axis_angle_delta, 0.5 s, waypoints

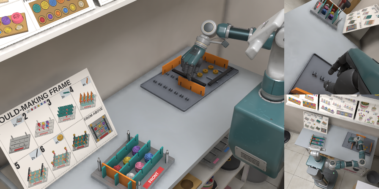R 500 -269 110, 1 6 -100, 5 100 6, 7, tips 15 31 125, 15 63 126, 6 44 74, -10 40 66, -22 39 60. Base. Camera -220 868 1034, 53 -59 -61, -75 -66 -1

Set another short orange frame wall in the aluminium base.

position: 0.7 -3.4 -3.2; rotation: 0.69 -0.62 0.38 1.1; gripper: 0.7; thumb: 0.0 0.1 0.0; index: 0.0 0.0 0.0; ring: 0.0 0.0 0.0; little: 0.0 0.0 0.0
base: 0.0 0.0 0.0
